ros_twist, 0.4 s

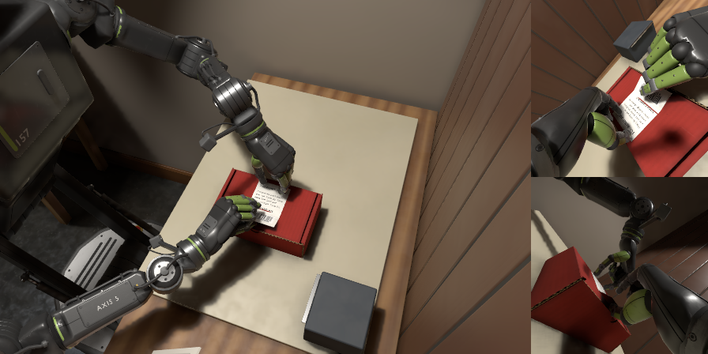R 491 61 99, 56 61 -55, -1 68 74, 11, tips 16 29 124, 15 66 126, 7 44 72, -10 40 66, -22 39 58. L 500 151 92, 0 0 -100, -96 28 0, 19, tips 17 -23 125, 16 -72 125, 7 -44 75, -10 -40 66, -21 -39 60. Base. Camera 710 -359 895, -23 53 -81, 93 36 -3

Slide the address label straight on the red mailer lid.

right_twist: {linear: {x: -0.001, y: -0.065, z: 0.007}, angular: {x: 0.00, y: 0.00, z: 0.00}}
right_gripper: {position: 0.024}
right_thumb: {thumb_x: -0.001, thumb_y: -0.006, thumb_z: 0.001}
right_index: {index_x: -0.002, index_y: 0.004, index_z: -0.001}
right_middle: {middle_x: 0.000, middle_y: 0.000, middle_z: 0.003}
right_ring: {ring_x: 0.000, ring_y: 0.000, ring_z: 0.000}
right_little: {little_x: 0.001, little_y: 0.000, little_z: 0.002}
left_twist: {linear: {x: -0.001, y: -0.002, z: 0.000}, angular: {x: 0.00, y: 0.00, z: 0.00}}
left_gripper: {position: 0.022}
left_thumb: {thumb_x: -0.004, thumb_y: 0.003, thumb_z: -0.001}
left_index: {index_x: 0.000, index_y: 0.000, index_z: 0.000}
left_middle: {middle_x: 0.000, middle_y: 0.000, middle_z: 0.000}
left_ring: {ring_x: 0.000, ring_y: 0.000, ring_z: 0.000}
left_little: {little_x: 0.000, little_y: 0.000, little_z: 0.000}
cmd_vel: {linear: {x: 0.000, y: 0.000}, angular: {z: 0.000}}
